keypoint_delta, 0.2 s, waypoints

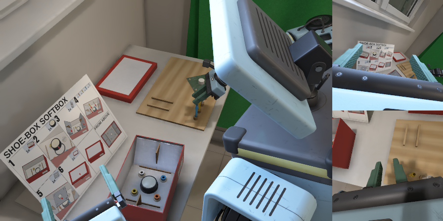R 116 886 1006, -68 74 0, -1 -1 100, 26. L -169 556 373, -45 7 89, 86 -24 45, 110. Base. Camera 1027, 0 69 73, 100 0 0

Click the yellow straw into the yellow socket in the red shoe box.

R518500513494500527510500526 L500500500 B500500500
